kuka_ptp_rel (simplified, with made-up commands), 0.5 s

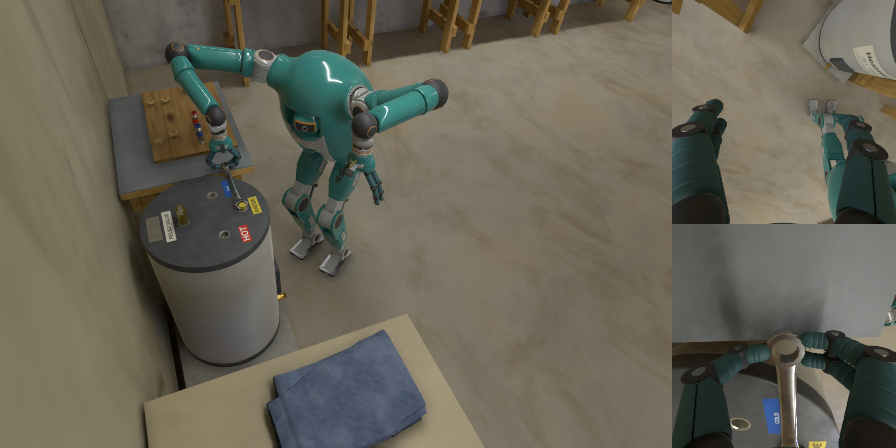R joints 120 76 -103 129 89 -66 -70, 408 -197 799, 1 0 -100, -84 55 -1, 28, tips 0 -22 130, 12 24 130, -12 24 130. L joints 28 126 6 99 -55 90 -71, 424 428 1029, 0 0 -100, 0 -100 0, 126, tips 0 75 145, 12 -74 147, -12 -74 147. Torso joints 379. Base. Camera 1367 945 2001, -58 -37 -73, -56 83 3

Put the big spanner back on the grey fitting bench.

R: PTP_REL {A1 0.03, A2 -0.16, A3 0.05, A4 0.75, A5 -0.56, A6 -0.10, A7 1.76}
R: GRIP(13.4)
R: SET_thumb({thumb_x 0.0, thumb_y 1.5, thumb_z -1.2})
L: PTP_REL {A1 0.08, A2 -0.02, A3 -0.04, A4 0.03, A5 -0.02, A6 0.02, A7 0.02}
